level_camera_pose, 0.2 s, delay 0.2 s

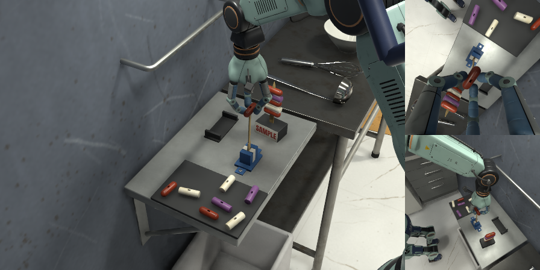R 89 728 952, 6 100 -3, -85 7 53, 19, tips 0 -19 147, 14 10 145, -13 10 145. Base. Camera 1718, -2 65 76, 100 4 0
R522682488506600497415507553019t500500500i500500500m500500500 B500500500

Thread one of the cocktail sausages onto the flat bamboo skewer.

R522694488506600497415507553005t500508497i497496498m503495498
